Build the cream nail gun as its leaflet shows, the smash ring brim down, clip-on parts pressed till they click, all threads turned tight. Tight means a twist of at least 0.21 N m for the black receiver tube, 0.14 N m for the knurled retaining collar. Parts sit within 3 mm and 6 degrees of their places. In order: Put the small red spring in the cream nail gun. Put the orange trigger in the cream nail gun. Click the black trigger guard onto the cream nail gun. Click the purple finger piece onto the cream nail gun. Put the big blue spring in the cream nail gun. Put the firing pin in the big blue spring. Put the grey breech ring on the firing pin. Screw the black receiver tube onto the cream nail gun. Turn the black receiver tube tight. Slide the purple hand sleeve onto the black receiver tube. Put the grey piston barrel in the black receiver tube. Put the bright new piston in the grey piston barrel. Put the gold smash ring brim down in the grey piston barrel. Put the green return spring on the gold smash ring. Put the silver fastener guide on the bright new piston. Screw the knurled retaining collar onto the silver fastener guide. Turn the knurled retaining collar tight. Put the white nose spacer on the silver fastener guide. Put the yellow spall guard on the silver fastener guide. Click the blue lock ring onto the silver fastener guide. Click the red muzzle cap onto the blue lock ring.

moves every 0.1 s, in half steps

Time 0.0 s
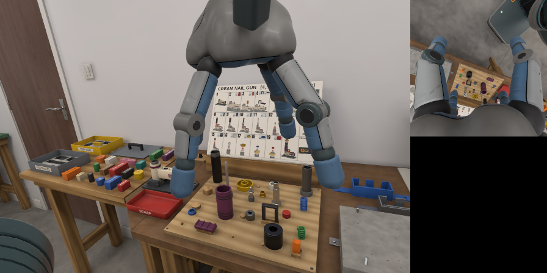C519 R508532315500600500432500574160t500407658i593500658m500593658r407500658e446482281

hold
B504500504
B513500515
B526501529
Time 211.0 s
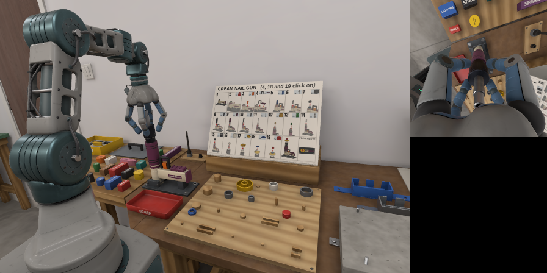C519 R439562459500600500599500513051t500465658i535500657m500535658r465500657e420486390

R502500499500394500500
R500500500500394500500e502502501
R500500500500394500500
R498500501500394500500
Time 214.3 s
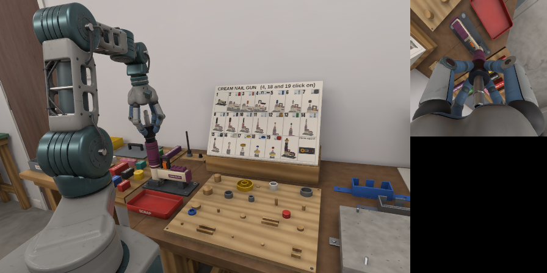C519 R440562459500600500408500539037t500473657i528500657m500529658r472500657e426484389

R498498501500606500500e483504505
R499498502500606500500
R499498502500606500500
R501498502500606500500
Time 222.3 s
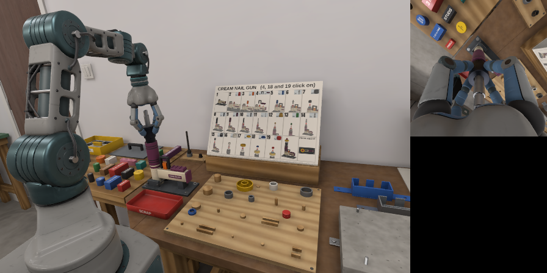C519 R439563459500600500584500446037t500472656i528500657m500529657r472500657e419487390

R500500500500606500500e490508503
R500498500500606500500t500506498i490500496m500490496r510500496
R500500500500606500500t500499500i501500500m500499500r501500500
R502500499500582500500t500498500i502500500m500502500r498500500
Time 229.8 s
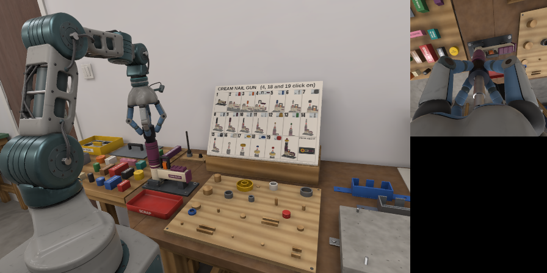C519 R439563459500600500515500401039t500472657i529500657m500529657r471500657e418488391

Rt500496500i504500500m500504500r496500500
Ri504500500m500504500
Ri502500500
Rt500499500m500501500r498500500
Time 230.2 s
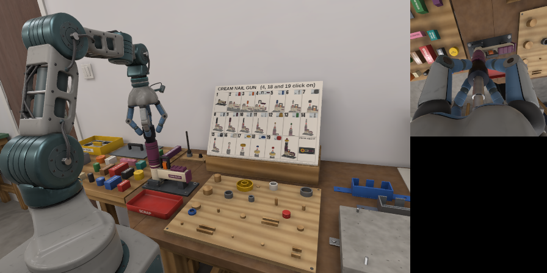C519 R440563459500600500514500401047t500468657i533500657m500534657r468500657e418488391

R500496500t500498500i501500500m500501500r497500500
R500476500m500501500
R500450500t500503501i497500501m500496501r504500500
R500422500500490500500t500503501
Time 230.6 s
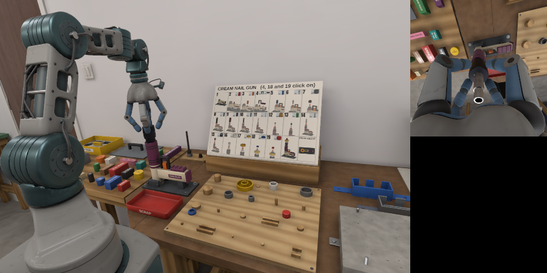C519 R439558459500600500514500401048t500467657i534500657m500534657r466500658e418487390

R502406499500480500500t500503500i496500500r505500500e504500501
R510408497498474501500t500502500i496500499m500496499r504500499e514500505
R517422493498470501500t500507498i490500497m500490496r510500497e528492505
R537444490498466501500t500502499i497500499m500495498r504500499e537488501
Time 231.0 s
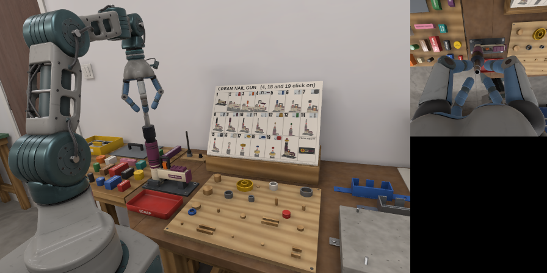C519 R441539459500600500531500405037t500472657i528500657m500527657r473500657e421486390

R556466483498464501500t500499501i501500501m500502501r498500501
R571488479500466500500
R585508476500466500500
R598524472500466500500
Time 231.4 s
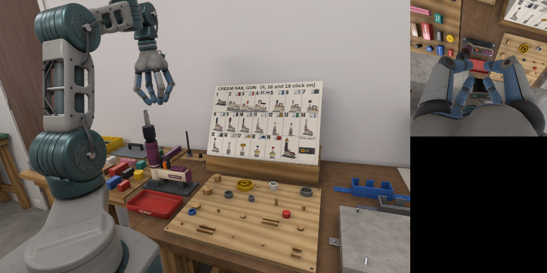C519 R455536455500600500554500416039t500471658i528500657m500528657r472500657e428485389

R602534471498466501500
R600540472500466500500i501500500e550496493
R598544472500466500500e550498493
R600544470500466500500e548500500
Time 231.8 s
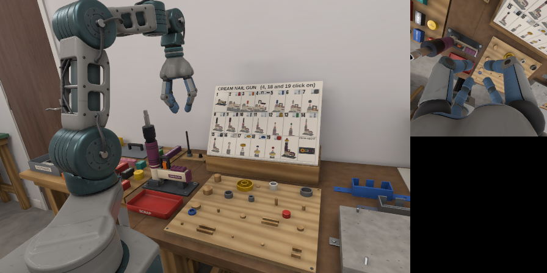C519 R476544449500600500574500432039t500470658i529500657m500529658r471500657e438484387

R598548470500464500500
R594550473500464500500
R596550473500466500500
R596550473499466498500
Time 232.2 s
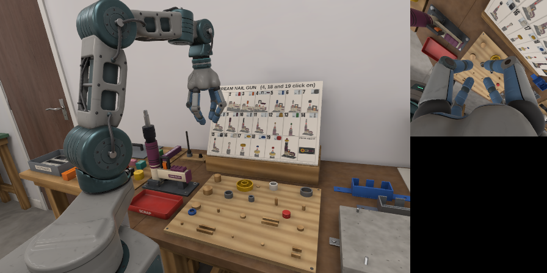C519 R497555443499600500588501453039t500470658i529500657m500529658r471500657e449485389

R594550471501466498500
R592552472502466499500
R594554473500466500500
R594556473499464498500
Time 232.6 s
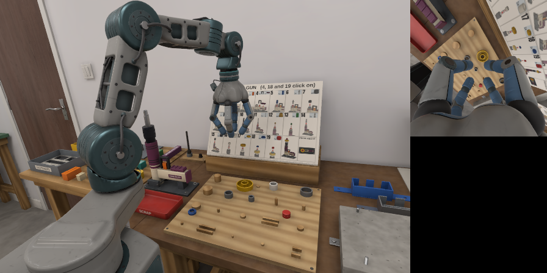C519 R517566437499600500597501477039t500471658i529500657m500529658r471500657e463488391

R590558474499464498500
R585564476502466499500
R581572477502466499500
R571580479501466498500
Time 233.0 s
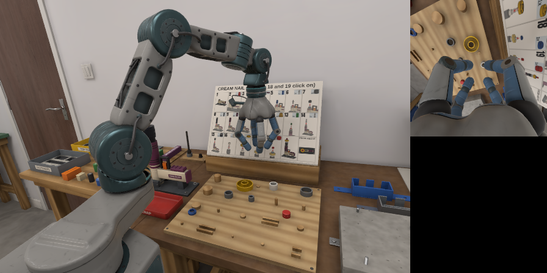C519 R535580431499600500600501503039t500471658i529500657m500529658r471500657e479493393

R558584483501466498500
R539580490499470498500
R521572494499476498500
R506554500
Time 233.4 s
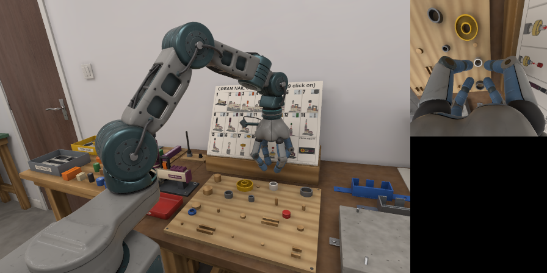C519 R545596429500600499597501524039t500471658i529500657m500529658r471500657e489500395

R500536500502496499500
R500518500
hold
hold
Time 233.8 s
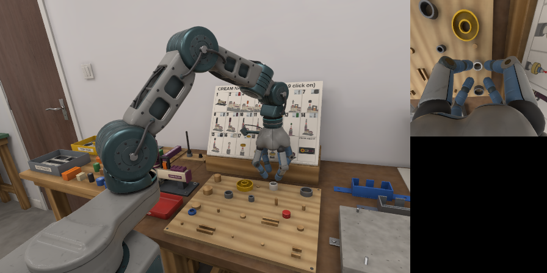C519 R545601429500600500596500526039t500471658i529500657m500529658r471500657e491502395

hold
R499516498
R498534494
R498542494
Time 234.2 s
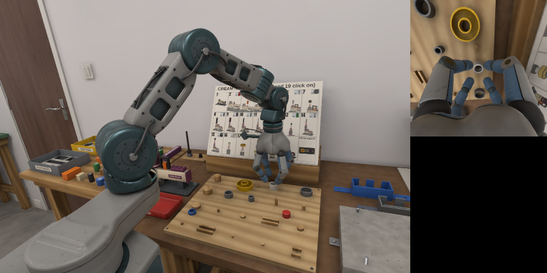C519 R545606428500600500597500526039t500471658i529500657m500529658r471500657e492503396

R499538498t500506500i495500500m500495500r505500500
R500532500
R500524500t500506500i495500500m500494500r505500500
R500514500t500506500i495500500m500494500r505500500
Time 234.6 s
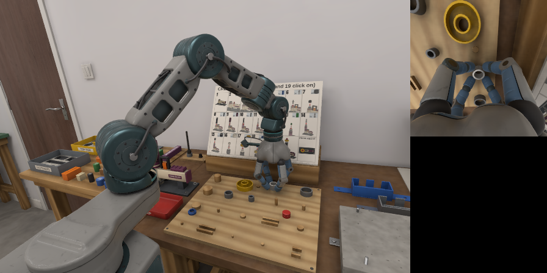C519 R545612428500600500597500526028t500477658i524500657m500524658r476500658e494505397

Rt500506500i495500500m500495500r505500500
Rt500506500i495500500m500494500r505500500
Rt500502499i499500500m500498499r501500500
Rt500505497i495500497m500493496r505500497
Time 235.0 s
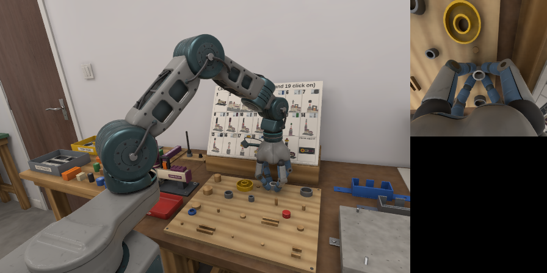C519 R544612428500600500597500526023t500480659i522500658m500522659r479500658e494506397

Rt500508496i490500495m500488494r510500495
Rt500510495i487500494m500486493r513500494
R498486501500498500500
R498464501500496500500
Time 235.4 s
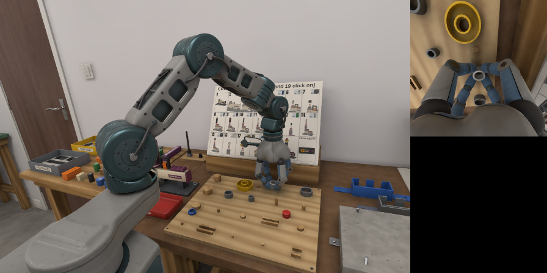C519 R544610428500600500596500527021t500481658i521500657m500521657r480500657e494505397

R488440503500494500500i489500495
R473420509500490500500
R456412514500488500500
R442412517498488501500
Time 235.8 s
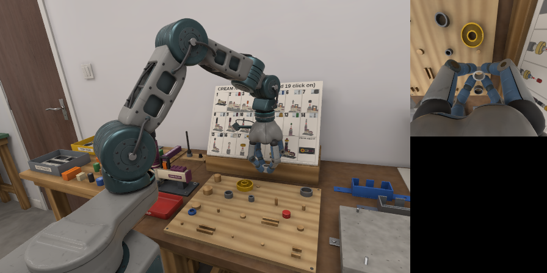C519 R538594430500600501594499534021t500481658i521500657m500521657r480500657e485497394

R433418520498488501500e428466494
R425424522498486501500
R419430523499486502500
R419434523499488502500
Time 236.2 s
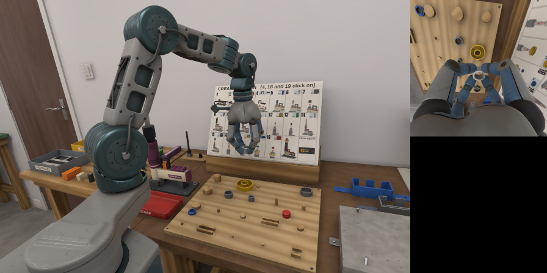C519 R522578434500600500590500543021t500481658i521500657m500521657r480500657e470490392

R418436526500488500500
R414438527500486500500
R413438525499486502500
R417438524499488502500
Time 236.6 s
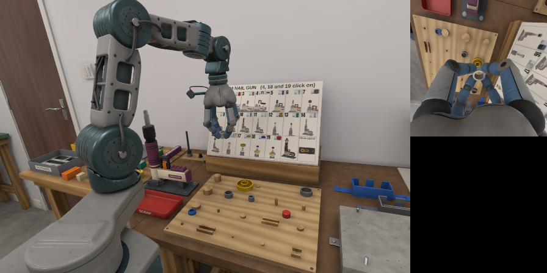C519 R504565440500600500586500551021t500481658i521500657m500521657r480500657e456486389

R416438526499488502500
R414438527498486501500
R416440526500486500500
R415442524501486502500
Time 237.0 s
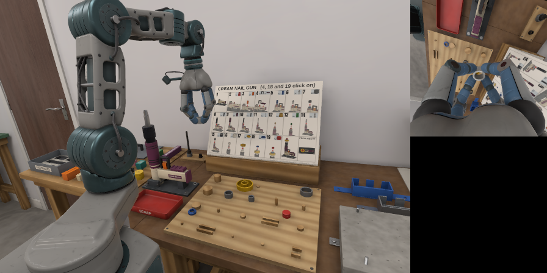C519 R486551445501600500580499559021t500481658i521500657m500521657r480500657e446484386

R413440525501488502500
R414442527498488501500
R414444527498486501500
R412446527498486501500
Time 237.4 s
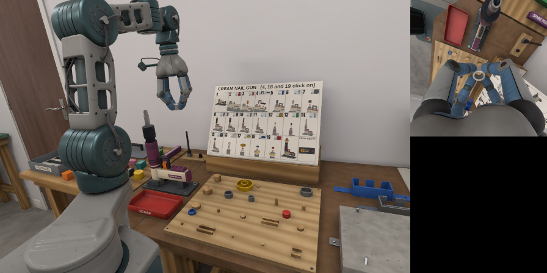C519 R468539451500600500574500567021t500481658i521500657m500521657r480500657e439483385

R412446527500488500500
R412448527500488500500
R412460527500488500500
R417472524501488502500
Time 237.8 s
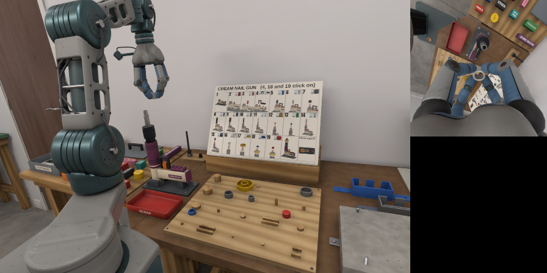C519 R449529456501600500568499573021t500481658i521500657m500521657r480500657e434484388

R435486519501488502500
R450496515501490502500
R470508510500490500500
R485518504500492500500
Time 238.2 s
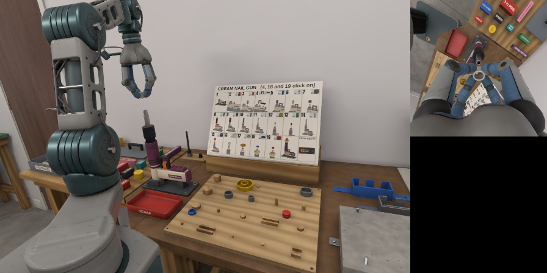C519 R439529459500600500562500578021t500481658i521500657m500521657r480500657e430484390

R496518501
hold
hold
Rt500508496i488501494r512501494
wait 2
